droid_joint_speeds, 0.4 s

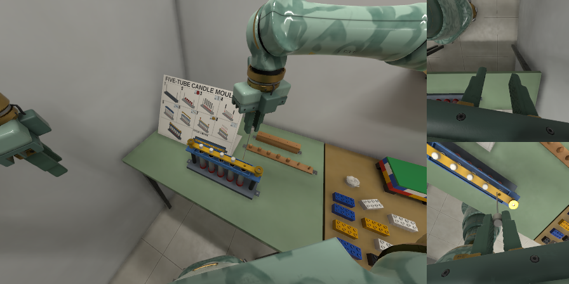R joints 120 44 -97 118 145 -112 103, 399 -176 1122, 0 -2 -100, 10 -99 2, 13. L joints 97 64 -70 124 154 -137 -120, 379 283 1118, 0 1 -100, 80 59 0, 35. Torso joints 343. Base. Camera 141 -16 1378, 66 -14 -74, -21 -98 0

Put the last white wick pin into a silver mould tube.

[-0.03, 0.01, -0.04, 0.12, -0.08, 0.05, 0.08, 0.91, 0.00, 0.00, 0.00, 0.00, 0.00, 0.00, 0.00, 0.68, 0.000, 0.000, 0.000, 0.000]
